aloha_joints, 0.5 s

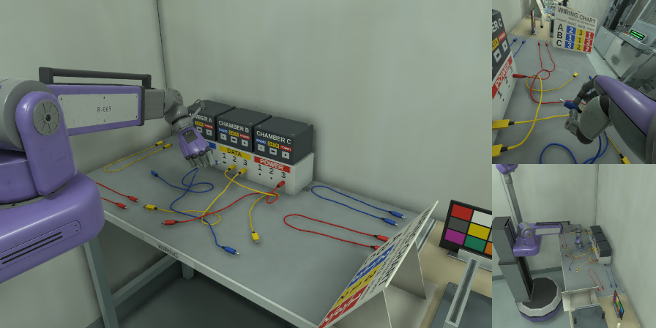R joints -28 74 97 -37 -94 152, 574 125 869, 32 -13 -94, -39 -92 0, 0, tips 18 36 104, 20 58 104, 7 33 70, -8 29 64, -17 31 57. Torso joints 714. Base. Camera -95 -701 1423, 62 63 -46, 70 -71 -2
[-0.486, 1.288, 0.097, -0.638, -1.638, 2.651, 0.00, 0.018, 0.036, 0.104, 0.020, 0.058, 0.104, 0.007, 0.033, 0.070, -0.008, 0.029, 0.064, -0.017, 0.031, 0.057, 0.714, 0.000, 0.000, 0.000]

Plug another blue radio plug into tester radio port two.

[-0.660, 1.243, 0.152, -0.695, -1.507, 2.578, 0.00, 0.018, 0.042, 0.100, 0.020, 0.051, 0.099, 0.007, 0.033, 0.071, -0.008, 0.030, 0.064, -0.016, 0.031, 0.058, 0.714, 0.000, 0.000, 0.000]
